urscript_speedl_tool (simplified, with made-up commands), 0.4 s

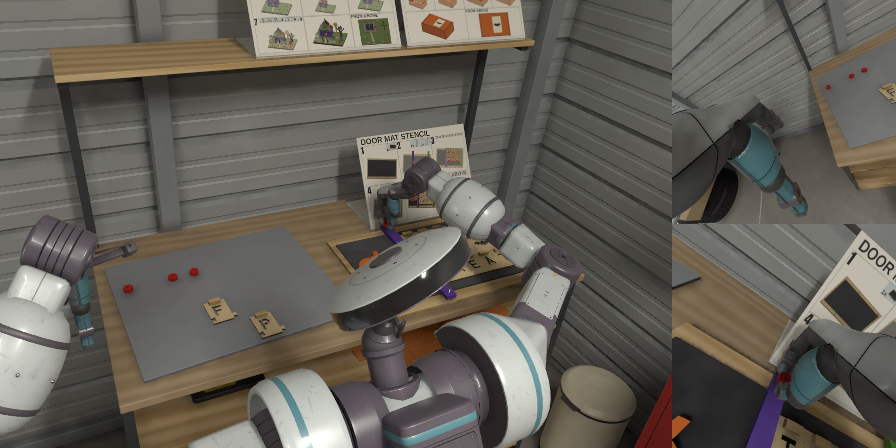R 218 968 1590, -1 100 1, -44 -1 90, 14, tips 21 41 153, 30 76 154, 6 74 152. L -430 718 795, -1 100 0, 66 0 -75, 119, tips 21 14 152, 30 -130 154, 6 -130 154. Base. Camera 1021, 3 53 85, 100 -6 0

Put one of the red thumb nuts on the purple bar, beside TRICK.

right: speedl(in_tool([0.001, 0.001, 0.000, -0.01, -0.01, 0.25]), a=5)
right: rq_move(222)
right: set_thumb([-0.005, -0.055, 0.018])
right: set_index([0.002, 0.037, 0.013])
right: set_middle([-0.002, 0.020, 0.009])
left: speedl(in_tool([0.000, 0.000, 0.000, 0.00, 0.00, 0.00]), a=5)
left: rq_move(0)
left: set_thumb([0.000, 0.000, 0.000])
left: set_index([0.000, 0.000, 0.000])
left: set_middle([0.000, 0.000, 0.000])
set_base([0.000, 0.000, 0.000])
